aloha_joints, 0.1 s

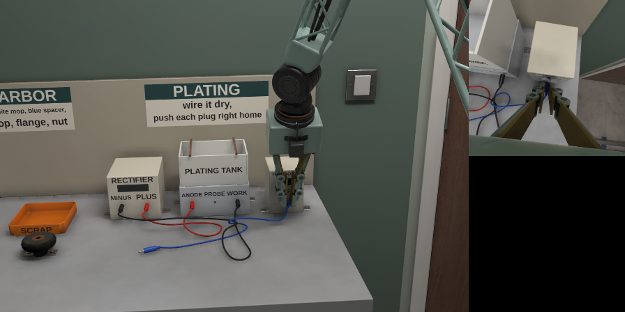R joints 3 26 124 -35 16 60, 719 -83 60, 28 -17 -95, -50 -87 1, 10. Torso joints 22. Base. Camera -244 693 584, 80 -51 -32, -55 -84 -2
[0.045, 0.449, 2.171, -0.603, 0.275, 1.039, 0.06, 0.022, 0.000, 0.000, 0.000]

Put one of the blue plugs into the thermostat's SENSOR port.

[0.055, 0.460, 2.149, -0.583, 0.278, 1.008, 0.00, 0.022, 0.000, 0.000, 0.000]
